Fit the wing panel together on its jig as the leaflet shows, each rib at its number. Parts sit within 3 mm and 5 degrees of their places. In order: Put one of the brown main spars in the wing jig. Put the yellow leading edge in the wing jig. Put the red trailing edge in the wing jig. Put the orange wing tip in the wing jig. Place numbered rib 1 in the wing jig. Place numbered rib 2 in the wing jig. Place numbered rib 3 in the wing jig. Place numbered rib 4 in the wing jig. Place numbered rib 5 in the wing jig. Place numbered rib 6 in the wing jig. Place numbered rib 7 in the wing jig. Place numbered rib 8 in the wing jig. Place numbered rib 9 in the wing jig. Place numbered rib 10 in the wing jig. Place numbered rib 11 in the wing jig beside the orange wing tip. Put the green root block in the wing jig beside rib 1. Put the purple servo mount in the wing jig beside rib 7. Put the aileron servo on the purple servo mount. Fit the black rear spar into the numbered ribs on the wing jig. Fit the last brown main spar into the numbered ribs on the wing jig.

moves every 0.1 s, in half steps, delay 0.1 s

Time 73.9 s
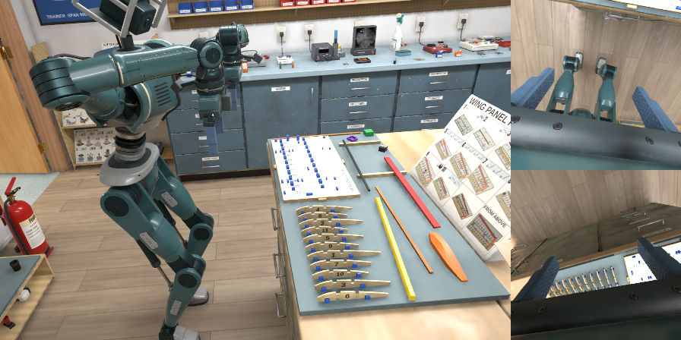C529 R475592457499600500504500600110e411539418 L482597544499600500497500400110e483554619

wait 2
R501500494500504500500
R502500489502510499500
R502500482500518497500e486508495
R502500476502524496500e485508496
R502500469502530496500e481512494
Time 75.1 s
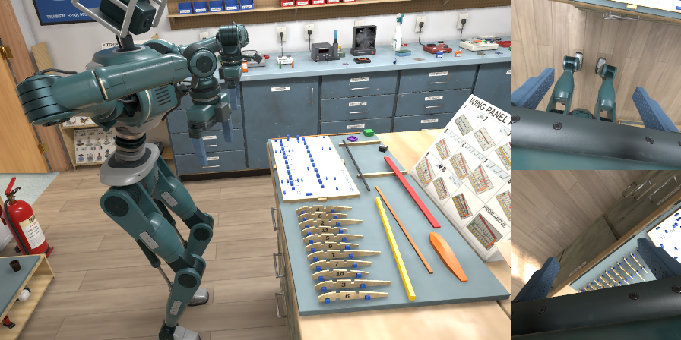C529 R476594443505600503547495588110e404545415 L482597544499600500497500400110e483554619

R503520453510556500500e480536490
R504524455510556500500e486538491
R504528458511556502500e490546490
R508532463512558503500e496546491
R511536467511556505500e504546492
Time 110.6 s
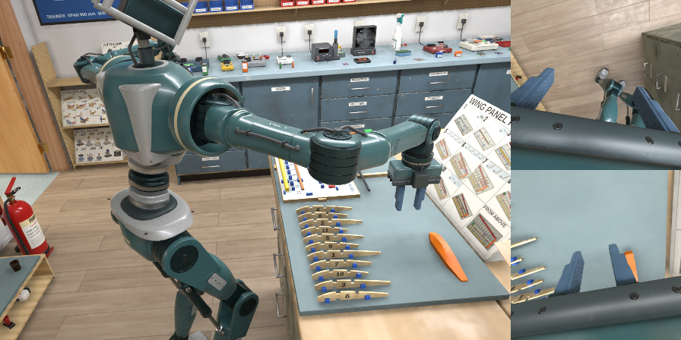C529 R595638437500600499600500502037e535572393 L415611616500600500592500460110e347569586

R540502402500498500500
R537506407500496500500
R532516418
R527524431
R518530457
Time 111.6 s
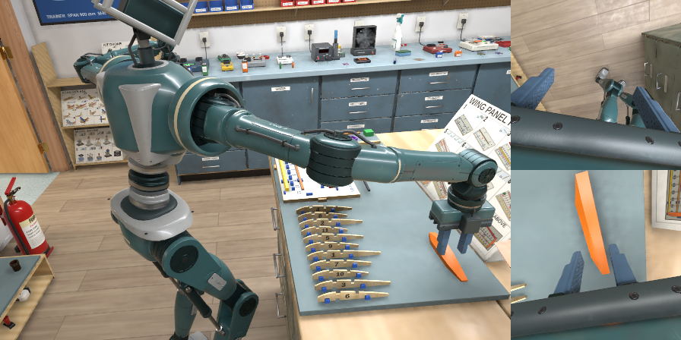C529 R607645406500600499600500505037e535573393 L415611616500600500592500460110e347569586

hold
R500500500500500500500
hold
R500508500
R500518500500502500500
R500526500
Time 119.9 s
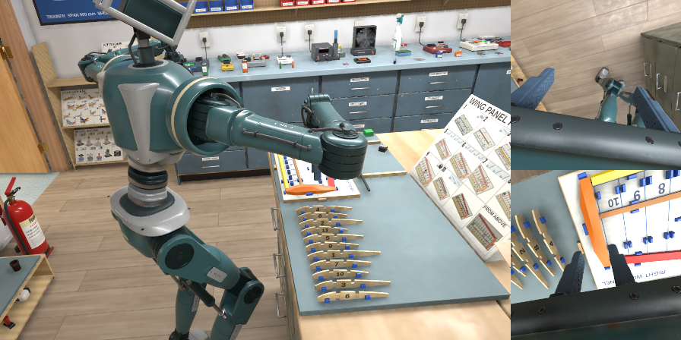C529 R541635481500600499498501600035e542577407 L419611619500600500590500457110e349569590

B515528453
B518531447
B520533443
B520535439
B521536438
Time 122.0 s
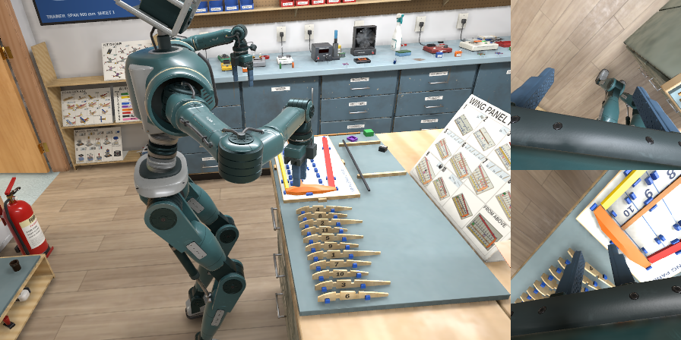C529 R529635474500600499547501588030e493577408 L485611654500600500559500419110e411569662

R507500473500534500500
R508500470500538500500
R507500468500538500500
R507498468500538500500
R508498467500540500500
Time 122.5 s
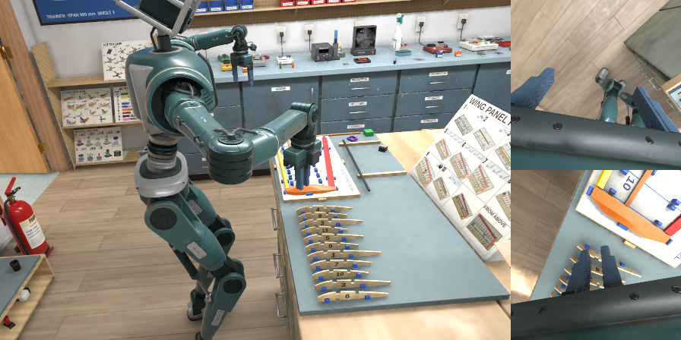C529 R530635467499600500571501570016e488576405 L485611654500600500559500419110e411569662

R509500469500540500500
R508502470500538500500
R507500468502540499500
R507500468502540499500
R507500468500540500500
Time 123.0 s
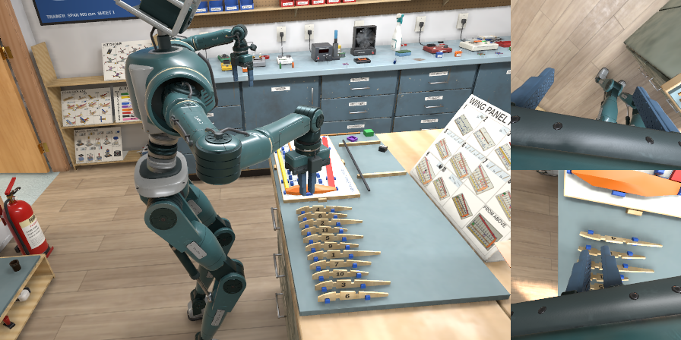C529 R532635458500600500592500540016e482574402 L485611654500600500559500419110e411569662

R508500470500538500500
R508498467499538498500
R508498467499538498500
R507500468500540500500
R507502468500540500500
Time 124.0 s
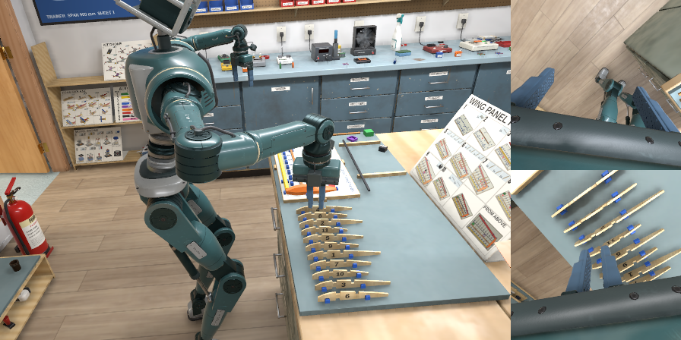C529 R536635442500600500595500470016e474571399 L485611654500600500559500419110e411569662

R507500468500538500500
R507500468500538500500
R507500468500540500500
R508500470500540500500
R507500468500540500500
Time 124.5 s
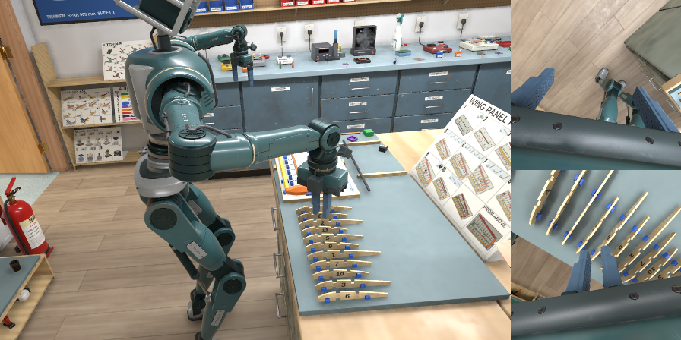C529 R538635433500600500578500438016e472570399 L485611654500600500559500419110e411569662

R507498468500538500500
R508498467500538500500
R509500469500540500500
R508500470500540500500
R507500468498538501500
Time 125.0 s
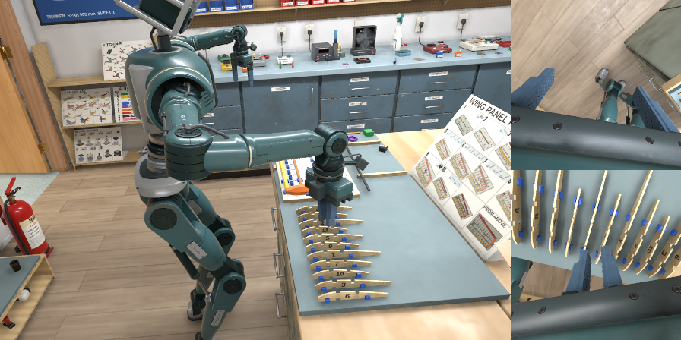C529 R540635425500600500551500414016e470569398 L485611654500600500559500419110e411569662

R507502468498538501500
R506504471500538500500
R507508473500536500500
R506520474500532500500
R506534478500528500500
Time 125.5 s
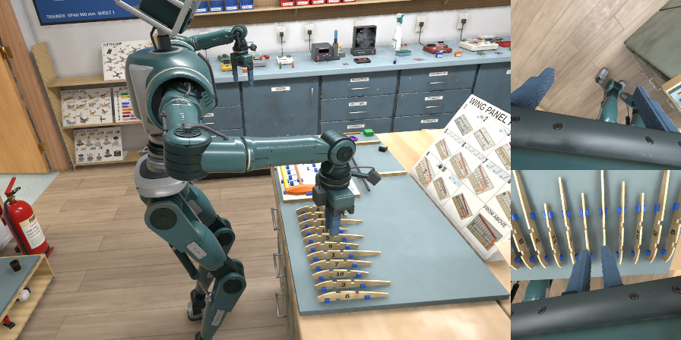C529 R542636417499600499519499402016e470569398 L485611654500600500559500419110e411569662

R502538486500518500500
R501534494
R500520497
hold
R500500500
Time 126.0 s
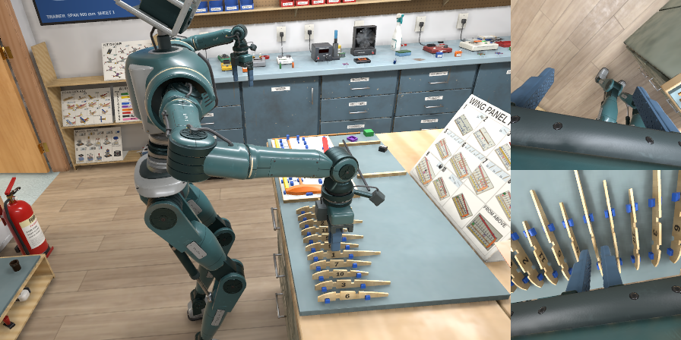C529 R542644414499600499505499400016e472570399 L485611654500600500559500419110e411569662

hold
hold
R500508503
R500516503
R500524503499500498500
R500526500
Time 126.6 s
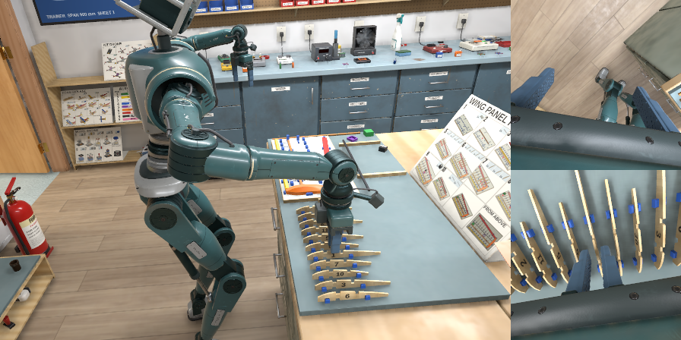C529 R542646414499600499506499400016e472570399 L485611654500600500559500419110e411569662

R500524500
R500516500
R501508502
hold
hold
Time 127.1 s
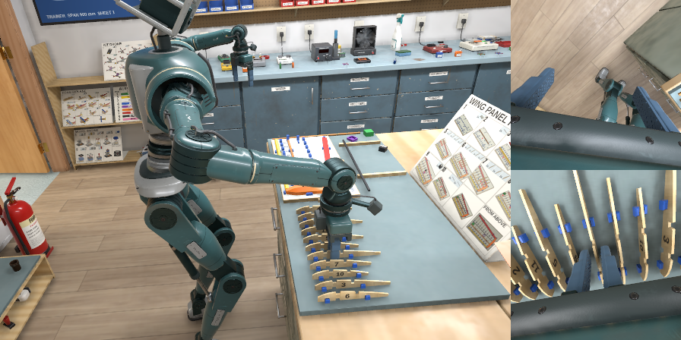C529 R542650414500600499506499400016e473571399 L485611654500600500559500419110e411569662

R500500500500500500484
hold
hold
R500500500
hold
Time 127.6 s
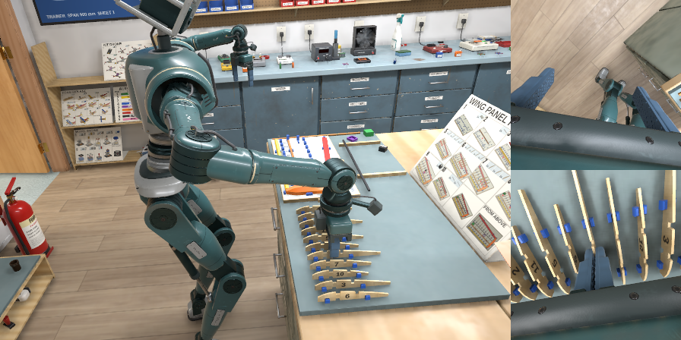C529 R542650414500600499506499400002e473571399 L485611654500600500559500419110e411569662

hold
R500478500
R500456503
R497442517
R496442535
R498454558
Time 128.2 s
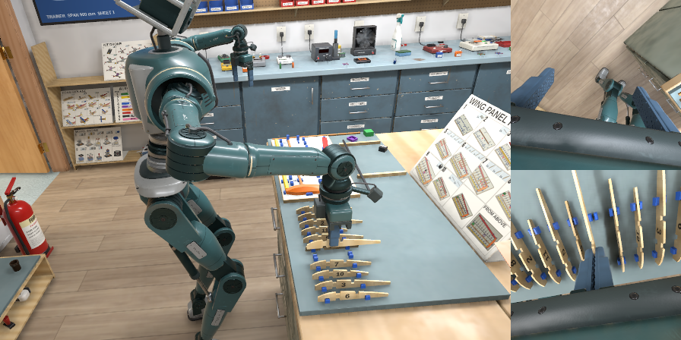C529 R542641416500600499506499400002e471570399 L485611654500600500559500419110e411569662

R497470581
R496486597
R494494605
R494498608
R494500611e554516520 Le500502500
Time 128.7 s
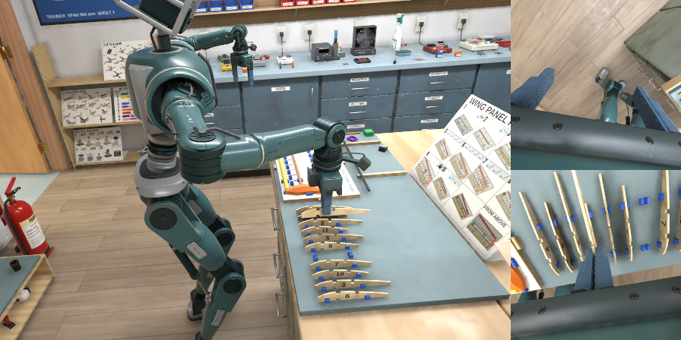C529 R541635439500600498506498400002e476572400 L485611654500600500559500419110e411569662

R495500612
R496500611
R494502611
R494502611
R494500611
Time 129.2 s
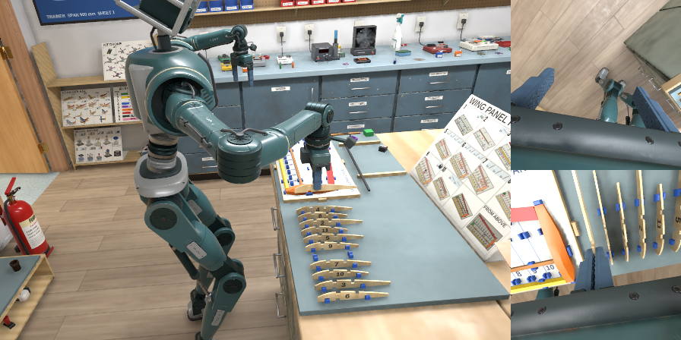C529 R540635468500600498506498400002e493577408 L485611654500600500559501419110e412570662

R494500611
R495500610503500500500
R495500610e567514575
R494500611
R494500611
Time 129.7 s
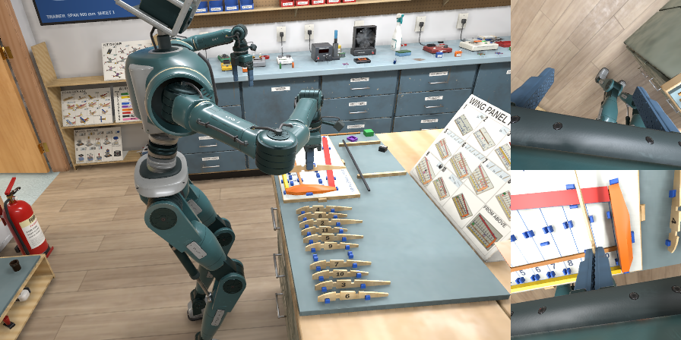C529 R538635497500600499506499400002e511583425 L485611654500600500559501419110e412570662

R494502611
R494500611
R494500611
R494500611
R494500611
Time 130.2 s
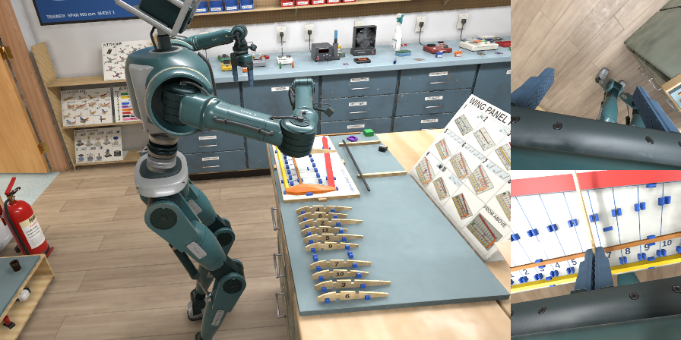C529 R537636526500600499506499400002e525587450 L485611654500600500559501419110e412569662

R494500611
R494500611
R494500608
R494500605
R494502601
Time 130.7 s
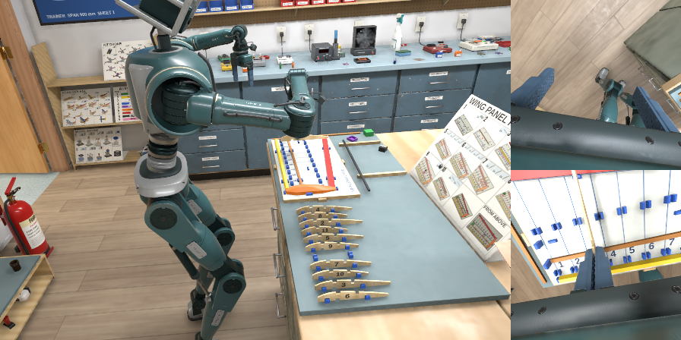C529 R535636555501600499506499400002e529587478 L485611654500600500559501419110e412569662

R495506592
R496510580
R499518553
R500522527
R501516509
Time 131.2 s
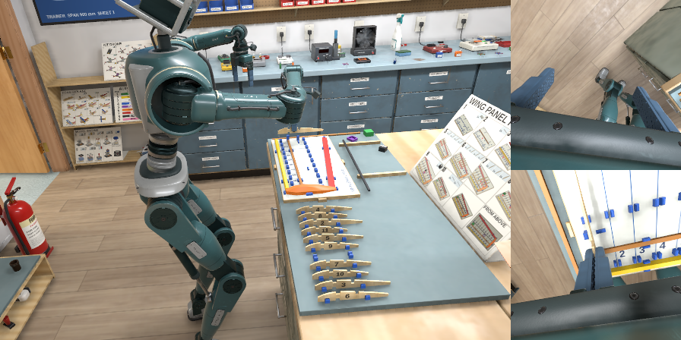C529 R535638575502600499506499400002e524586500 L485611654500600500559500419110e412569662

hold
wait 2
R499502498498502501500
R497504500497502500500
R497510500
R500512500
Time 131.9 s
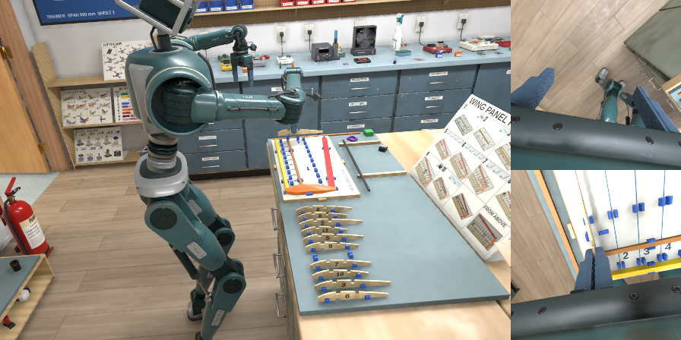C529 R534640575501600498505498400002e524587502 L485611654500600500559500419110e411569662

R500514500
R500512503
R498512501
R498512501
R497510500
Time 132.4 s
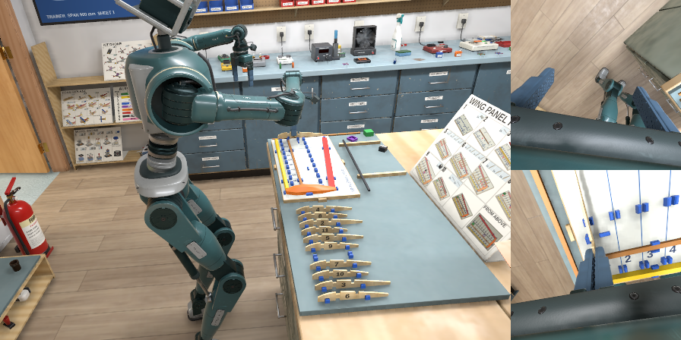C529 R534643575502600498505498400002e523588502 L485611654500600500559500419110e411569662

R497508500
R497508500
R499512498
R500512500
R502510499498500501500
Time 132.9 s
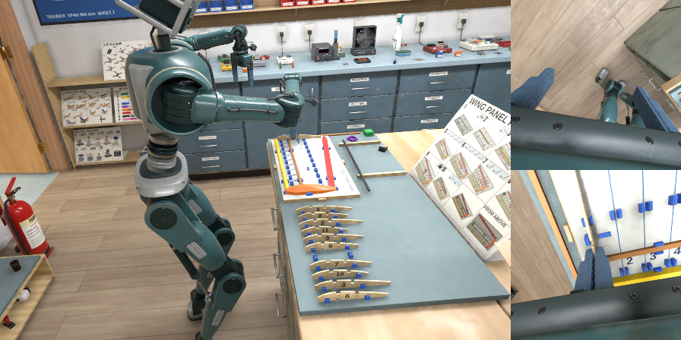C529 R534646575502600498505498400002e523590502 L485611654500600500559500419110e411569662

hold
hold
R500502500500500500512
hold
R500500500
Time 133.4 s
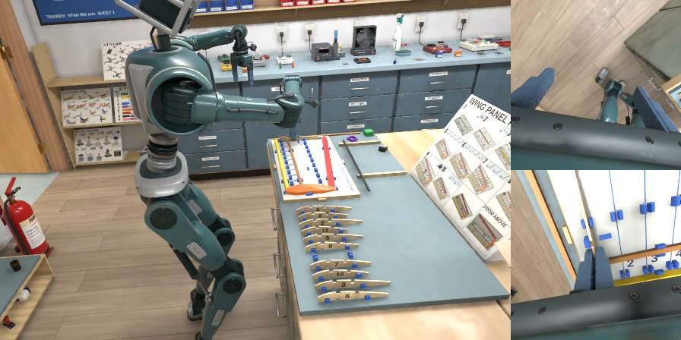C529 R534647575502600498505498400007e523590502 L485611654500600500559500419110e411569662

hold
hold
hold
R500478500
R501458492
R503456466
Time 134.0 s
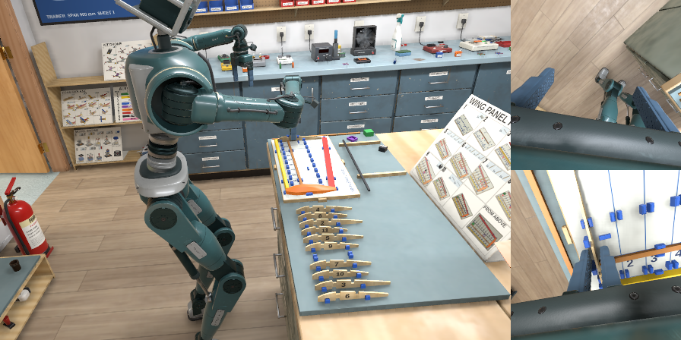C529 R534646575502600498505498400014e523589502 L485611654500600500559500419110e411569662

R503468436500500500503
R506478412
R506488402
R506496395
R506500392500500503500
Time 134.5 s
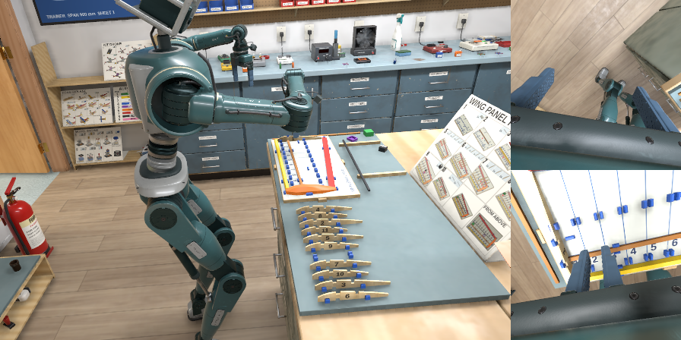C529 R535638558502600498505498400017e528587485 L485611654500600500559500419110e411569662

R508500388
R508500388
R506500389
R505502390
R506500389
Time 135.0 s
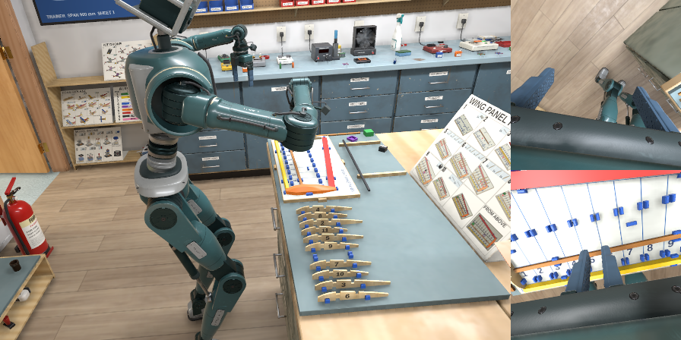C529 R536638530501600499505499400017e526587456 L485611654500600500559500419110e411569662

R506500389
R506500389
R506500392
R506500392
R506500389
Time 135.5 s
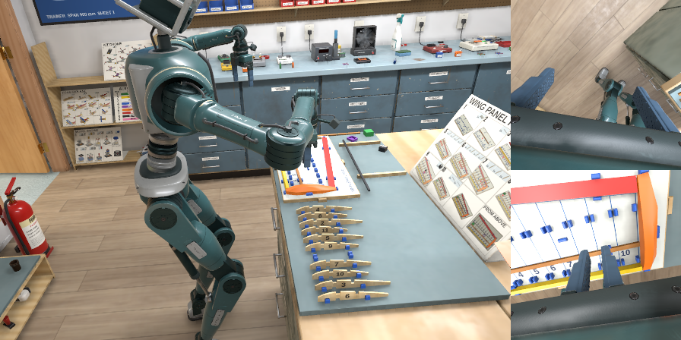C529 R537638501500600499505499400017e515585430 L485611654500600500559500419110e411569662

R506500389
R508500391
R506500392
R506500392
R504500393
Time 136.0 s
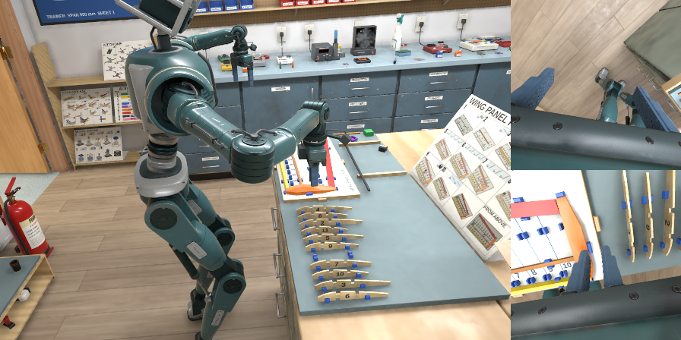C529 R539638472500600499505499400017e497580411 L485611654500600500559500419110e411569662

R505504400
R504510410
R505516422
R505522449500500500500
R502526476
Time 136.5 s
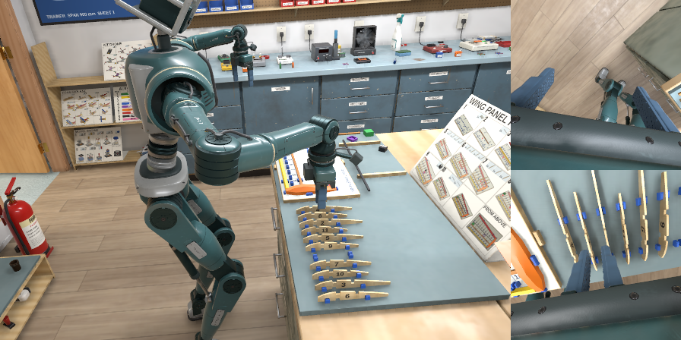C529 R540639448500600499505499400017e482574402 L485611654500600500559500419110e411569662

R501516494
R499506498
hold
hold
R502508503
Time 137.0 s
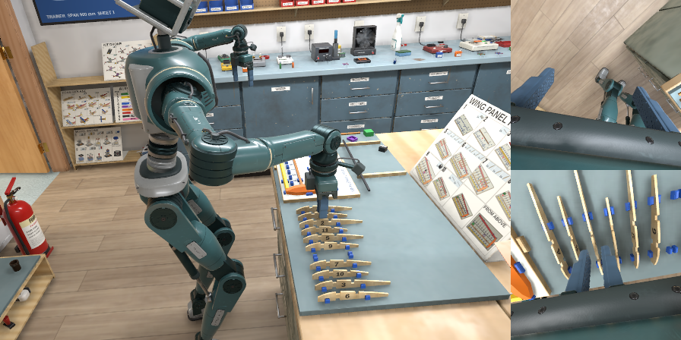C529 R540643444499600499505499400017e481574402 L485611654500600500559500419110e411569662

R505518504
R504528502
R500530500
R500526500
R500518500
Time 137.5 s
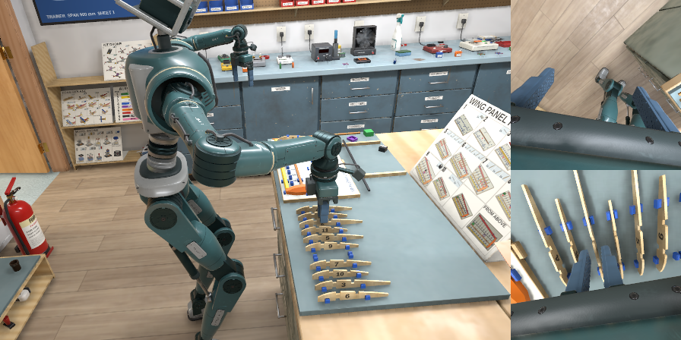C529 R541648445499600499505499400017e482575402 L485611654500600500559500419110e411569662

hold
hold
hold
R500500500500500500483
hold
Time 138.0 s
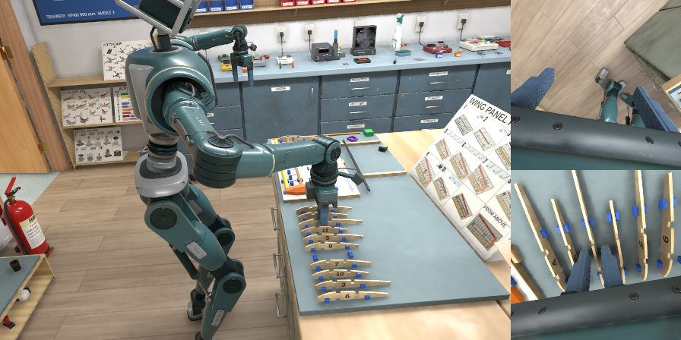C529 R541650445499600499505499400017e482576403 L485611654500600500559500419110e411569662

hold
hold
hold
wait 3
R500478500
R500454503
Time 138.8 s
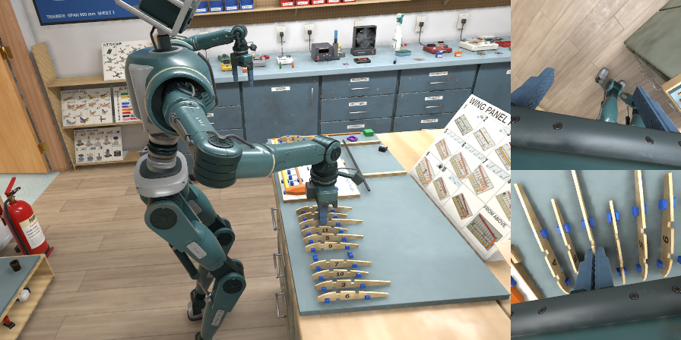C529 R541650445499600499505499400002e482576403 L485611654500600500559500419110e411569662

R500438520
R498440541
R496456570501498502500
R494474591e553510526
R494488605
